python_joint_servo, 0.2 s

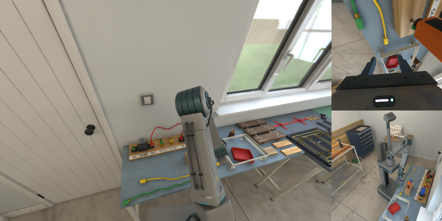R joints -16 39 -45 138 -28 -13 -81, 417 -235 152, 25 -44 -86, 97 10 23, 62. Torso joints 577. Base. Camera 11 146 844, 81 -4 -59, -5 -100 0
arm.servo_j([-0.271, 0.689, -0.789, 2.413, -0.482, -0.233, -1.413])
arm.gripper.move(0.062)
torso.move(0.577)
base.move(0.000, 0.000, 0.000)

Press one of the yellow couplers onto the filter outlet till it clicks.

arm.servo_j([-0.339, 0.909, -0.830, 2.373, -0.444, -0.325, -1.458])
